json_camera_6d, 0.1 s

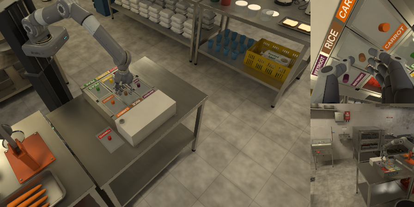R -195 -86 1382, -5 59 80, -96 -25 13, 37, tips 0 -34 176, 30 26 178, 0 27 178, -30 26 178. Base. Camera 1929, -5 -66 -75
{"arm": {"position": [-0.195, -0.086, 1.382], "rotation": [-0.273, 0.767, -0.581, -0.961, -0.246, 0.126], "gripper": 0.037, "thumb": [0.000, -0.034, 0.176], "index": [0.030, 0.026, 0.178], "middle": [0.000, 0.027, 0.178], "ring": [-0.030, 0.026, 0.178]}, "base": [0.000, 0.000, 0.000]}

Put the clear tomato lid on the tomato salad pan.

{"arm": {"position": [-0.201, -0.091, 1.359], "rotation": [-0.256, 0.770, -0.585, -0.965, -0.234, 0.115], "gripper": 0.033, "thumb": [0.000, -0.029, 0.176], "index": [0.030, 0.026, 0.178], "middle": [0.000, 0.027, 0.178], "ring": [-0.030, 0.026, 0.178]}, "base": [0.000, 0.000, 0.000]}
